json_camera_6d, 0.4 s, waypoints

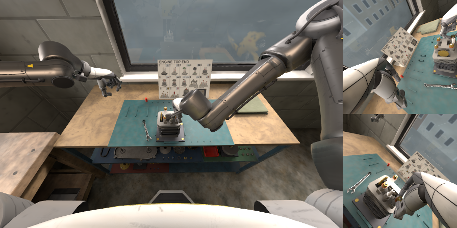R 29 15 582, 0 62 79, -26 -76 60, 4, tips 17 36 122, 18 66 124, 7 47 72, -11 45 64. L -287 -107 571, 0 64 77, -58 62 -52, 13, tips 16 -30 123, 18 -72 124, 7 -47 80, -11 -44 71. Base. Head 0 50. Camera 667, 0 -64 -77
{"right": {"position": [0.029, 0.015, 0.582], "rotation": [-0.965, 0.206, -0.161, -0.261, -0.760, 0.595], "gripper": 0.004, "thumb": [0.017, 0.036, 0.122], "index": [0.018, 0.066, 0.124], "middle": [0.007, 0.047, 0.072], "ring": [-0.011, 0.045, 0.064]}, "left": {"position": [-0.287, -0.107, 0.571], "rotation": [0.814, 0.445, -0.373, -0.580, 0.624, -0.523], "gripper": 0.013, "thumb": [0.016, -0.030, 0.123], "index": [0.018, -0.072, 0.124], "middle": [0.007, -0.047, 0.080], "ring": [-0.011, -0.044, 0.071]}, "base": [0.000, 0.000, 0.000], "head": [-0.002, 0.873]}

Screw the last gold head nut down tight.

{"right": {"position": [0.029, 0.015, 0.582], "rotation": [-0.885, 0.357, -0.299, -0.465, -0.702, 0.539], "gripper": 0.000, "thumb": [0.018, 0.045, 0.120], "index": [0.019, 0.057, 0.121], "middle": [0.007, 0.047, 0.074], "ring": [-0.011, 0.044, 0.066]}, "left": {"position": [-0.287, -0.107, 0.571], "rotation": [0.815, 0.444, -0.373, -0.580, 0.624, -0.523], "gripper": 0.013, "thumb": [0.016, -0.030, 0.123], "index": [0.018, -0.072, 0.124], "middle": [0.007, -0.047, 0.080], "ring": [-0.011, -0.044, 0.071]}, "base": [0.000, 0.000, 0.000], "head": [-0.001, 0.873]}
